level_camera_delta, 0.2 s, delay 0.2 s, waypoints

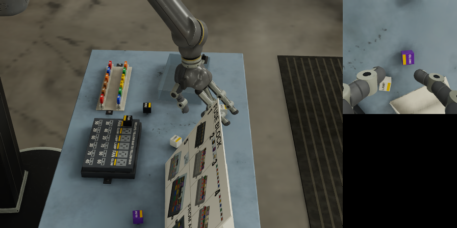R 71 1064 1298, 8 100 -5, 87 -9 -49, 45, tips 0 -35 175, 30 125 157, 0 33 178, -30 124 157. Camera 2027, 0 64 77, 100 0 0

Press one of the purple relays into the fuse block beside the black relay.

R522538486499489498499t500500500i500500500m500500500r500500500
